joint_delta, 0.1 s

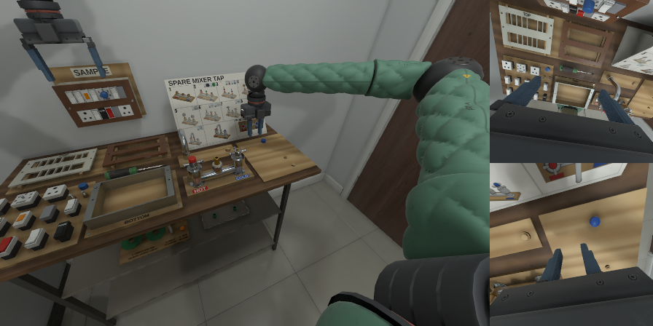R joints 111 58 -109 108 100 -85 47, 740 -336 928, -1 0 -100, 1 -100 0, 36. L joints 122 36 -104 86 -65 98 -132, 828 185 1176, 0 0 -100, 0 -100 0, 110. Torso joints 522. Base. Head -23 38. Camera 142 -35 1293, 72 -31 -62, -39 -92 0

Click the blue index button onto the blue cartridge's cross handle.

R492515492465488504451500 B500500500
